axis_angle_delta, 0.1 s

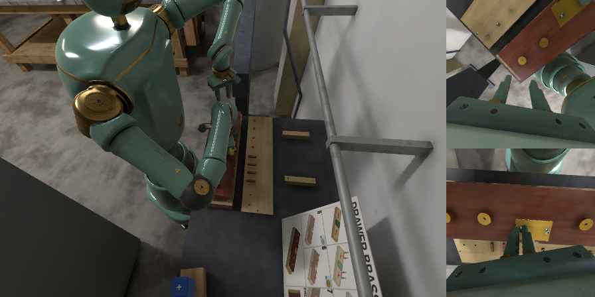R 355 -80 94, 0 -2 -100, -29 96 -1, 8. L 316 138 182, 0 0 -100, -79 -61 0, 38. Base. Camera 451 -567 811, -13 56 -82, 99 14 -6

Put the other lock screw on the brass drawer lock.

right position: 0.0 0.0 -0.2; rotation: 0.27 -0.89 -0.36 0.1; gripper: 0.0
left position: 0.0 0.0 0.0
base: 0.0 0.0 0.0
